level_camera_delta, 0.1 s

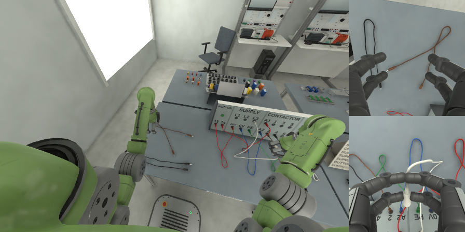R 548 609 245, -1 100 0, -97 -1 25, 0, tips 19 -7 129, 18 4 128, -18 11 131, -18 -12 132. L -130 607 420, 0 100 0, 14 0 99, 68, tips 18 42 144, 18 -42 144, -18 -42 144, -18 42 144. Base. Head 14 50. Camera 1663, 0 77 64, 100 0 0

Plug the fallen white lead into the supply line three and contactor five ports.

R500500500t500507495i500491494m500482490r500519489 L500500500500500500499i500500500m500500500r500500500 B501498500
